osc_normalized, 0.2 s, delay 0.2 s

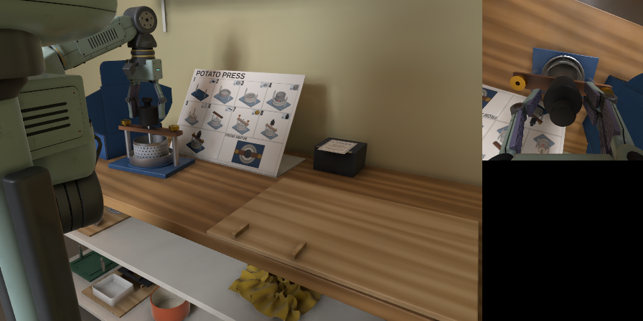R 708 228 163, 0 0 -100, -15 99 0, 74. Base. Camera -60 -438 356, 85 41 -33, 43 -90 0

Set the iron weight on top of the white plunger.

[-0.050, -0.010, 0.096, 0.000, 0.000, 0.000, -0.23, 0.000, 0.000, 0.000]
